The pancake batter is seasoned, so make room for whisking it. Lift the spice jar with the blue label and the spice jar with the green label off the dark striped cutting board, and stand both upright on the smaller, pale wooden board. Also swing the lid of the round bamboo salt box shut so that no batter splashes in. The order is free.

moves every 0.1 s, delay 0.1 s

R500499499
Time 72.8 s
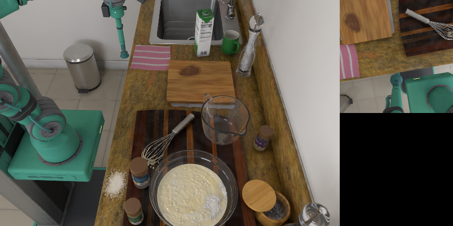C551 R459654445500600500496500400040e384579384

R501500492
R503502481
R505503468
R507504458
R508505453
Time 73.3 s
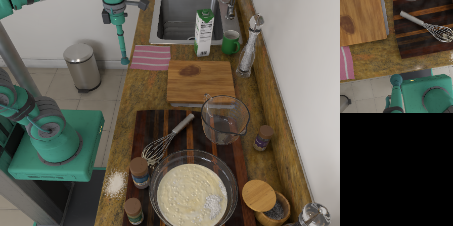C551 R460655435500600501496501400040e381580383

R508506450
R509506449
R509505449
R509506449
R509506449
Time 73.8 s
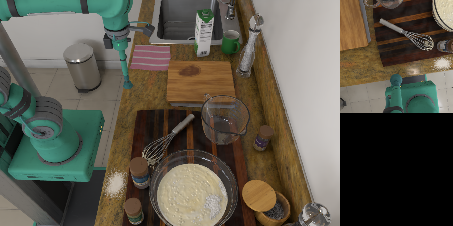C551 R465658408500600502496502400040e372581385

R508506449
R508506449
R509506449
R509507449
R509508449
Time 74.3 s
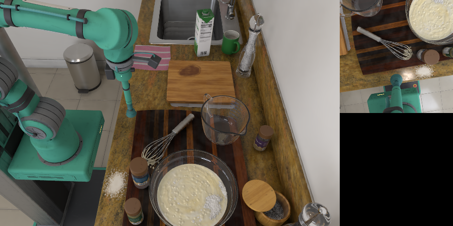C551 R470662380500600502496502400040e374581393

R509509449
R509509453
R508510458
R506511466
R504513476
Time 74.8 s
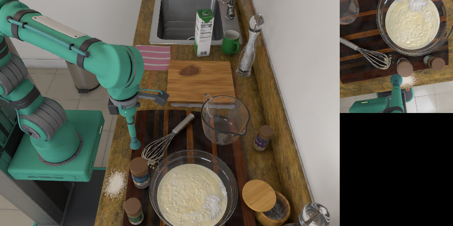C551 R474667355500600501496501400040e386579393

R503509487
R501504495
hold
hold
R500501500
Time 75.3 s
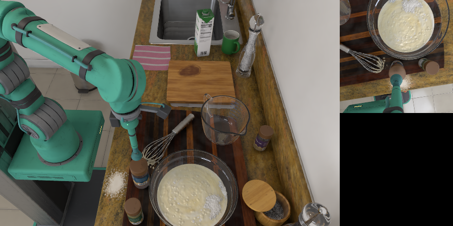C551 R475670350500600500496500400040e390579392

R500509499
R501517498
R501520498
R500518499500500500460
R500515499
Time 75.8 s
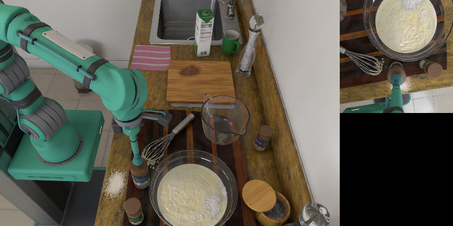C551 R475678350500600500496500400040e391580391

R500512499
R500510500
R500507500
hold
hold
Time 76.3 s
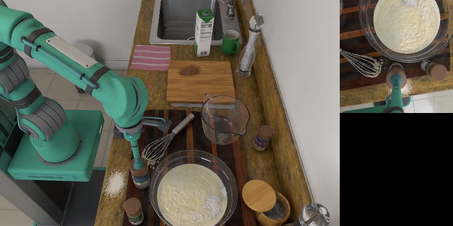C551 R475683350500600500496500400000e393580390

R500491500
R500478500
R501460499
R502451501
R504449511
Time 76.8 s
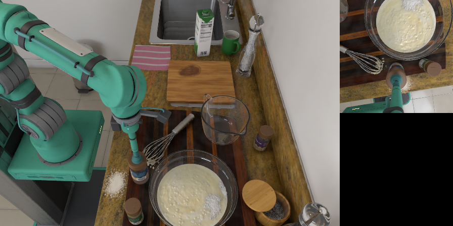C551 R475672350500600500496500400000e390580391

R505450524
R508463538
R511481548
R514493552
R516498552
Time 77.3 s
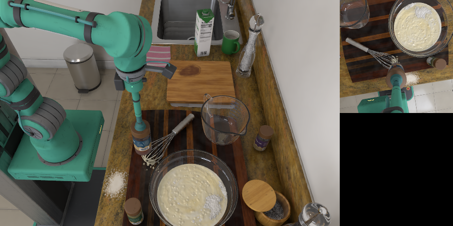C551 R479655369500600499496498400000e386579392

R518501552
R519501552
R521501551
R524501550
R526501549
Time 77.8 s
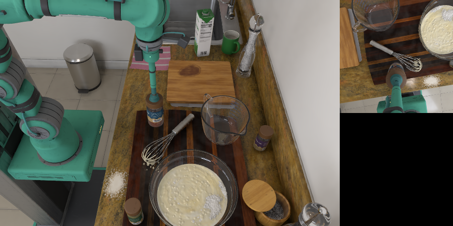C551 R489657397500600499496499400000e392579391

R528500549
R529500547
R531501546
R533501545
R535501544
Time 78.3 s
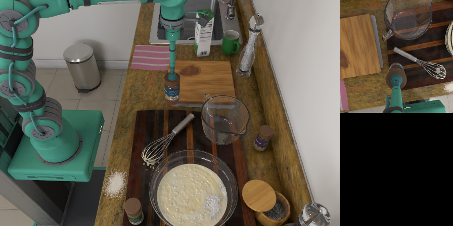C551 R504659424499600499496499400000e410580396

R537502542
R537503541
R538506538
R537509535
R535514531
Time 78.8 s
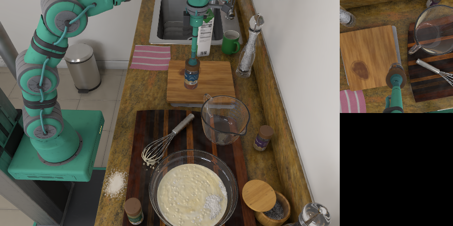C551 R523662446499600499496499400000e433589408

R532518527
R525522519
R516525512
R508523505
R503520500
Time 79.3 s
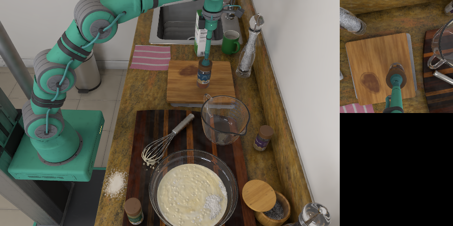C551 R536675458499600499496499400000e449600417

R501514498
R501509497
R501503498
hold
hold
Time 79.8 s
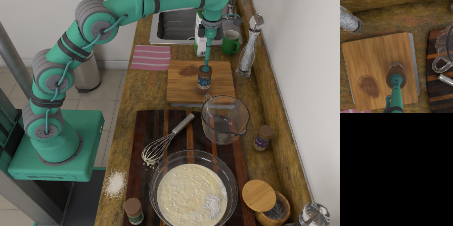C551 R536682458500600500496500400000e450602418

hold
R500500497500500500530
hold
R501499498
R501499498
hold
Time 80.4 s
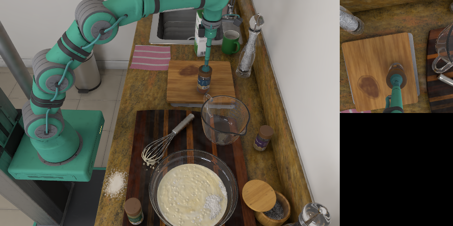C551 R537682458500600500496500400040e449601417

hold
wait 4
R498498498
R498497498
hold
hold
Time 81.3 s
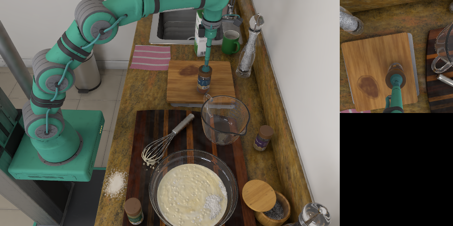C551 R536682458500600500496500400040e449601417

hold
R499487498
R497475494
R490471480
R483476465
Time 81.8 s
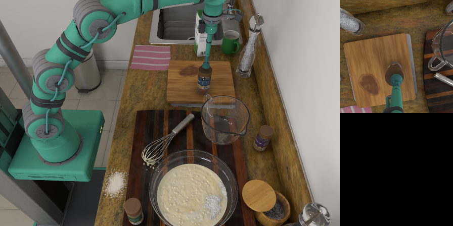C551 R536675456500600500496500400040e448600416

R479482456
R478489453
R477493452
R477495451
R477497451
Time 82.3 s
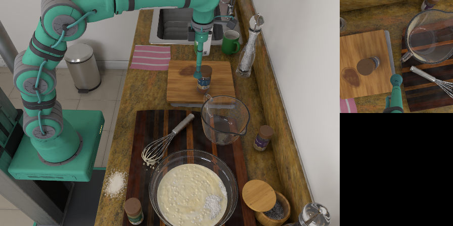C551 R524669431500600500496500400040e434589404

R477498451
R477499452
R477499452
R477499451
R477499451
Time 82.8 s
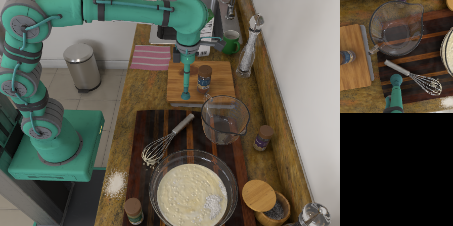C551 R512668405500600501496501400040e418583394

R477499452
R477499452
R477499452
R478499452
R478499452
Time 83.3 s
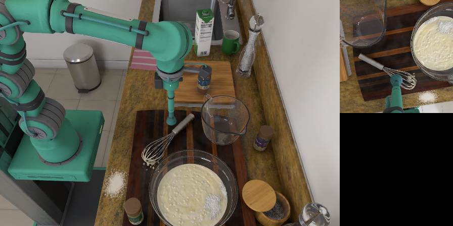C551 R500668378500600501496501400040e405580389

R477499452
R477499452
R478499452
R478500452
R478501452
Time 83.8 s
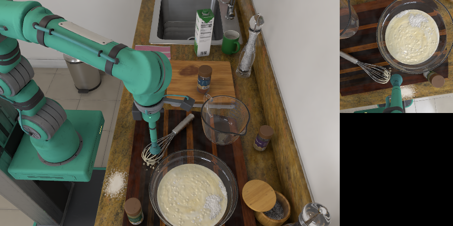C551 R488668351500600501496501400040e399579388

R478502452
R478503452
R479505456
R482507462
R487510472
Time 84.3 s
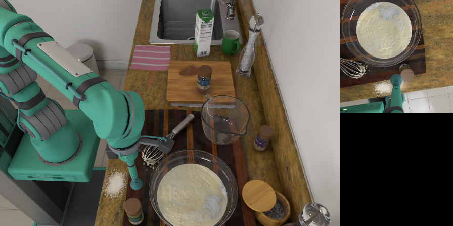C551 R476670326500600501496501400040e400580384

R492512481
R496507491
hold
hold
hold
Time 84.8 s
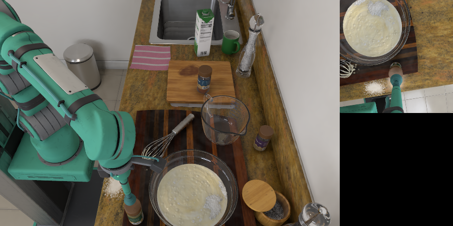C551 R473674319500600500496500400040e402580382

R500500500
hold
R500505500
R500514501
R500519501
R500519501
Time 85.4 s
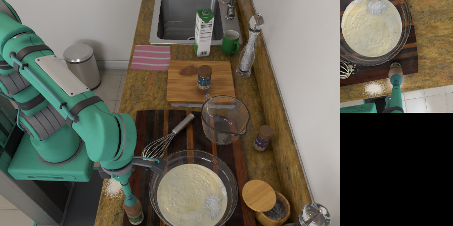C551 R473677319500600500496500400040e402580381

R500517500500500500460
R500514500
R500511500
R500508500
R500505500
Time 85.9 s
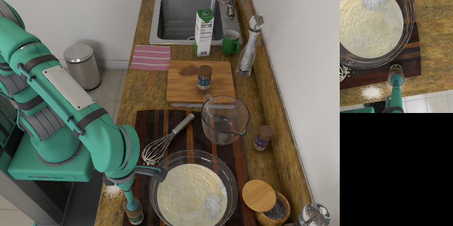C551 R473686319499600500496500400040e404581380

hold
hold
R500490500
R500476500
R500461501
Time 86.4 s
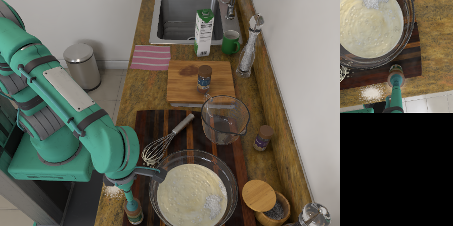C551 R473686319500600500496500400000e404581380

R500452504
R500446510
R499447517
R498453529
R498462539501500500500
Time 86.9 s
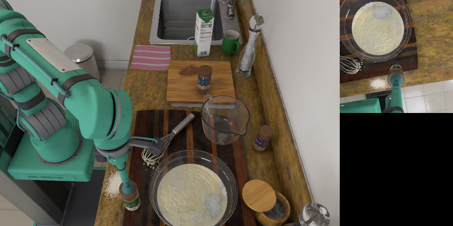C551 R472661323500600499496499400000e399579385

R499476549
R500489554
R502498556
R503504557
R505506557
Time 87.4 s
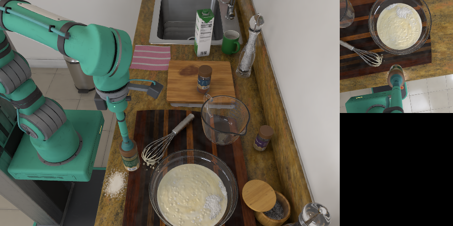C551 R472650349500600498496498400000e386578394

R507506557
R509506556
R511507555
R513507555
R514506556
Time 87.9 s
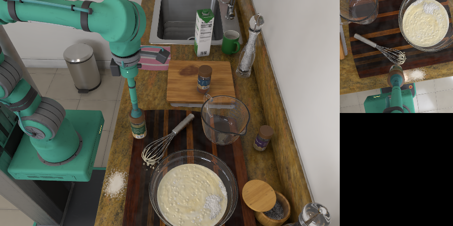C551 R475654380500600498496498400000e380579392

R516506555
R518507554
R520507553
R522506553
R524507552
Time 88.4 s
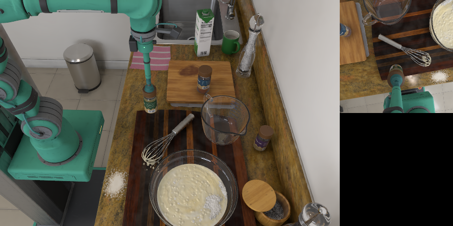C551 R484658409500600498496498400000e390579390

R525507551
R526508550
R528510549
R530513547
R530516545
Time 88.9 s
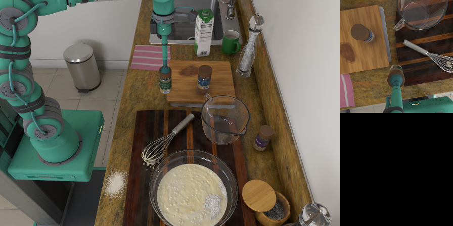C551 R497663437499600499496499400000e410581399

R528520540
R524524533
R518527524
R512528515
R507526507
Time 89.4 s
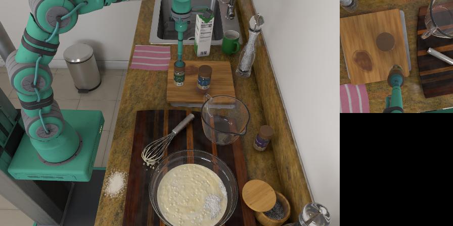C551 R510675456499600499496499400000e427588410

R503522502
R501516500
R501511500
R501505500
hold
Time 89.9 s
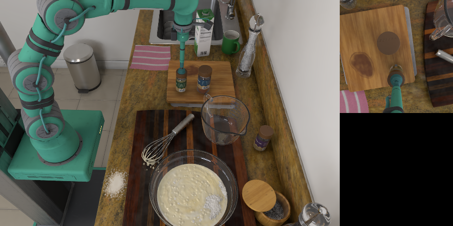C551 R512686458500600500496500400000e430590412

hold
R500499500500500500530
R500498500
hold
hold
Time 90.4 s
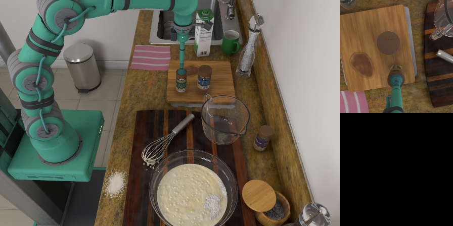C551 R512686459500600500496500400040e430590412

hold
hold
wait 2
R500486497
R503474492
R510472476
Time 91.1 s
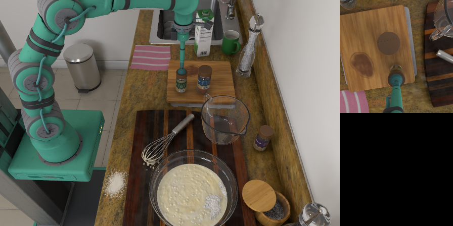C551 R512684458500600500496500400040e430590412

R517478461
R521484453
R522489450
R523493448
R523495448
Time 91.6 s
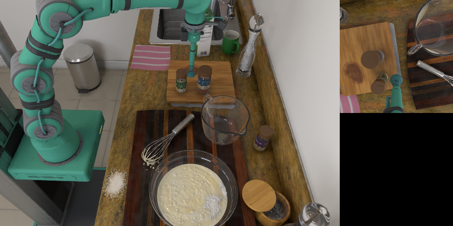C551 R521674438500600501496501400040e431588405

R523497449
R523497449
R523497449
R522497449
R522498449
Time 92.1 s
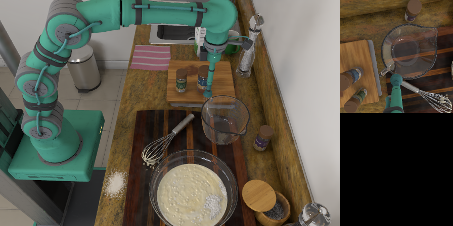C551 R535672410500600501496501400040e439591397

R523498449
R523498449
R523499449
R522501449
R522505450
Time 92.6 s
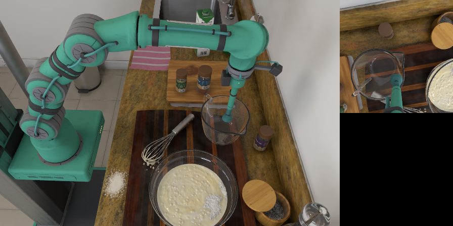C551 R548671382500600500496500400040e452598387

R522511451
R521517454
R517525462
R512530471
R507529483
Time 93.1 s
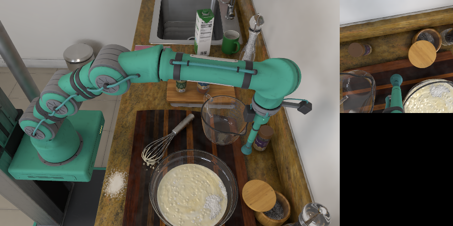C551 R560680357499600501496501400040e466611376

R503524493
R500512498
hold
hold
hold
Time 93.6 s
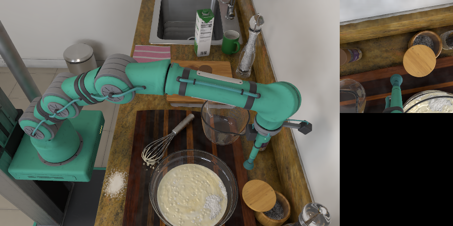C551 R562690352500600500496500400040e468615374

R499499500
hold
hold
R499499501
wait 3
R500506499
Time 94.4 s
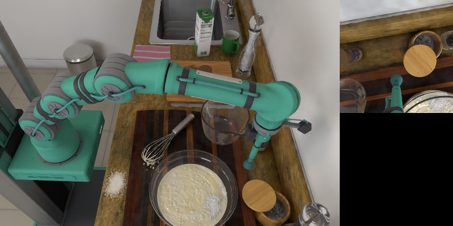C551 R562690353500600500496500400040e468615374

R501514499
R501518498
R501517499
R501517498
R500515496
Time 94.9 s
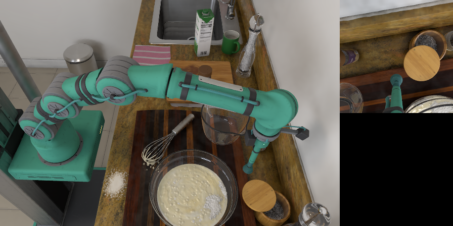C551 R563698352500600500496500400040e469617373

R500510490
R500504486
R497501484
R492499484
R491498483
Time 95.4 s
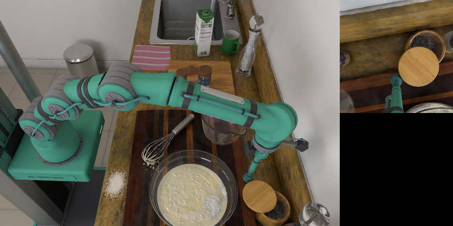C551 R563703347500600500496500400040e470619371

R492498483
R494499483
R496499482
R498499482
R500498482
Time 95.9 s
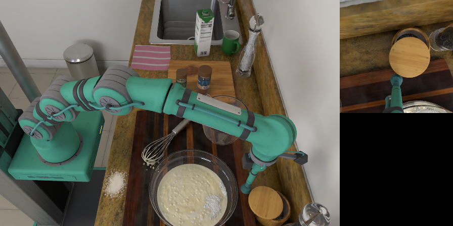C551 R560703337500600500496500400040e468618366

R501499483
R503499485
R503499488
R503498490
R502498492
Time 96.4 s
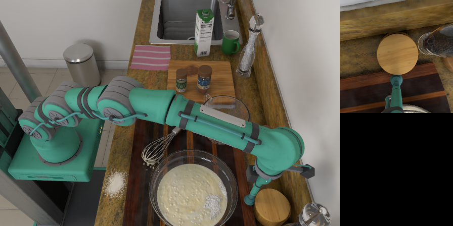C551 R561703328500600500496500400040e471623362

R502499494
hold
hold
R499499500
hold
R498497500
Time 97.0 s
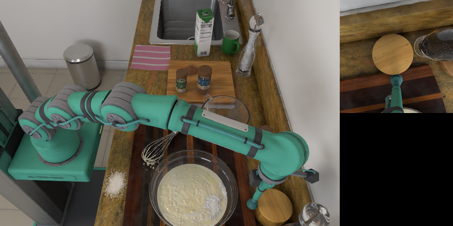C551 R562703326500600500496500400040e472626360

R494487500
R490474500
R490460501
R490452502
R487453504
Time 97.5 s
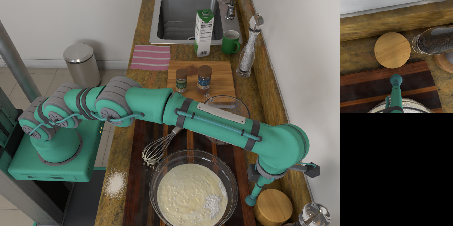C551 R559693326501600500496500400040e469621361

R483457506
R481466507
R482476506
R489487504
hold
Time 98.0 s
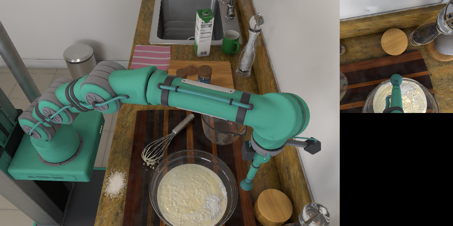C551 R551673329501600500496500400040e462611363

hold
hold
hold
hold
hold
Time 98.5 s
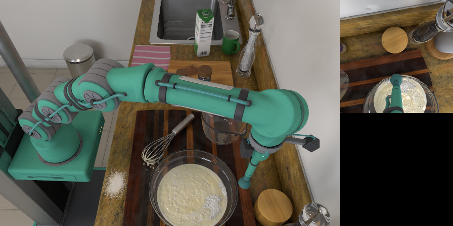C551 R551672329500600500496500400040e462610363

hold
hold
hold
hold
hold
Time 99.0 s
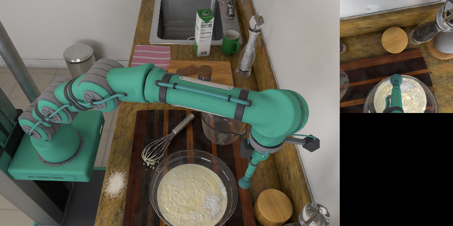C551 R551672329500600500496500400040e462610363

done
